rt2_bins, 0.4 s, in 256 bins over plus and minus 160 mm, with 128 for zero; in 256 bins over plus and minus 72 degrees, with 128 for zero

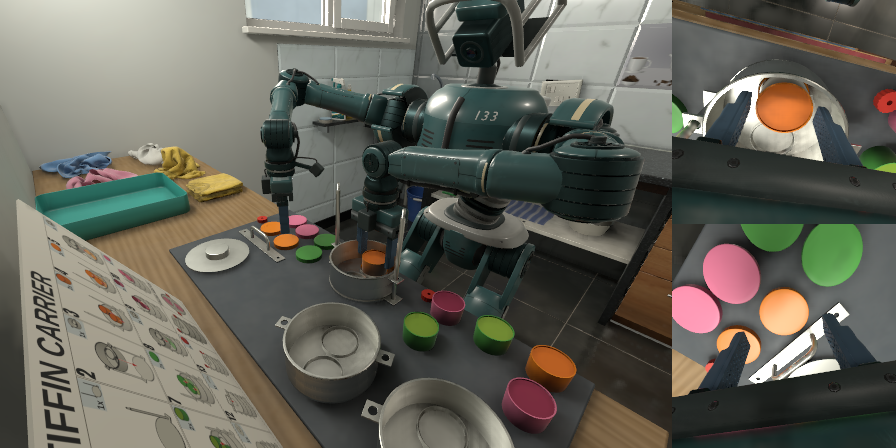R 447 -232 76, 0 0 -100, 54 84 0, 77. L 372 3 60, -1 0 -100, -1 100 0, 66. Base. Camera 815 368 433, -59 -66 -47, -75 66 1

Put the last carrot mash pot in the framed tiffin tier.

0 128 128 128 128 128 128 76 99 158 153 128 128 128 91 128 128 128
